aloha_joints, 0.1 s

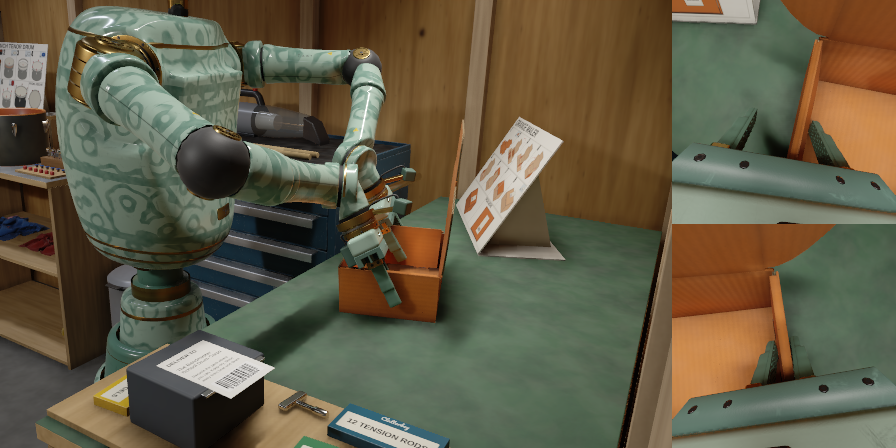R joints 78 37 -98 105 64 -92 100, 534 -178 39, 51 -14 -85, 8 -98 20, 20. L joints 101 12 -127 100 79 -81 128, 514 91 40, 48 19 -85, 6 -98 -19, 73. Torso joints 328. Base. Camera 636 -1110 450, -21 93 -29, 97 23 3
[1.768, 0.202, -2.220, 1.748, 1.373, -1.414, 2.230, 0.66, 1.364, 0.641, -1.704, 1.838, 1.121, -1.597, 1.739, 0.18, 0.328, 0.000, 0.000, 0.000]

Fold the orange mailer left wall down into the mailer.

[1.732, 0.212, -2.206, 1.725, 1.357, -1.432, 2.212, 0.65, 1.364, 0.636, -1.710, 1.827, 1.121, -1.612, 1.742, 0.16, 0.328, 0.000, 0.000, 0.000]
